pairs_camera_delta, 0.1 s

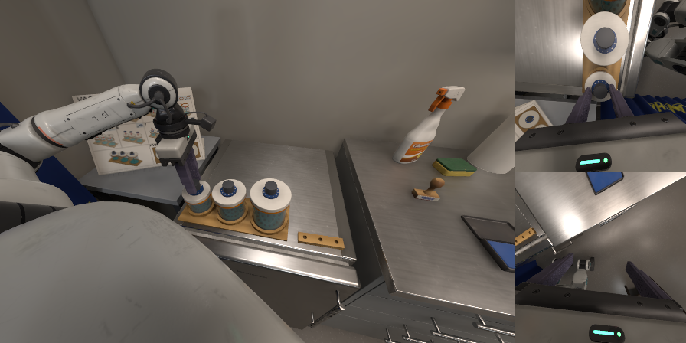R 442 191 138, 0 74 67, 69 49 -54, 128. L -186 34 504, 0 74 67, 3 67 -74, 43. Base. Head 40 42. Camera 480, 0 -74 -67

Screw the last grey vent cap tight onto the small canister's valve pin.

R: position x=+0 y=+0 z=+0 | L: position x=+0 y=+0 z=+0 grip=-17 | base forward=+0 left=+0 turn_left=+0.0 | head pan=-0.1 tilt=+0.0
